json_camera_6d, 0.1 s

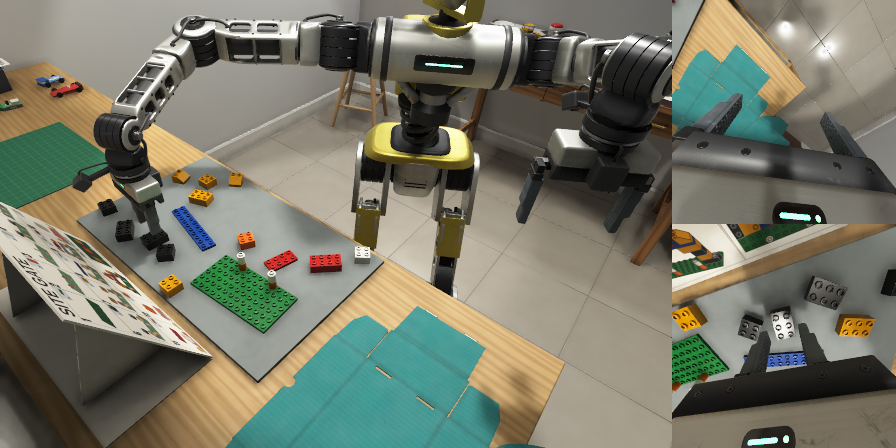R -387 -3 887, -3 75 66, -72 -47 50, 40. L 321 -9 595, -3 75 66, 99 11 -7, 110. Base. Camera 661, 3 -75 -66
{"right": {"position": [-0.387, -0.003, 0.887], "rotation": [-0.689, 0.461, -0.559, -0.724, -0.475, 0.501], "gripper": 0.040}, "left": {"position": [0.321, -0.009, 0.595], "rotation": [0.127, -0.651, 0.748, 0.991, 0.109, -0.073], "gripper": 0.110}, "base": [0.000, 0.000, 0.000]}

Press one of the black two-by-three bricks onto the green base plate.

{"right": {"position": [-0.388, 0.013, 0.902], "rotation": [-0.696, 0.457, -0.555, -0.718, -0.479, 0.506], "gripper": 0.040}, "left": {"position": [0.321, -0.009, 0.595], "rotation": [0.127, -0.651, 0.748, 0.991, 0.109, -0.074], "gripper": 0.110}, "base": [0.000, 0.000, 0.000]}
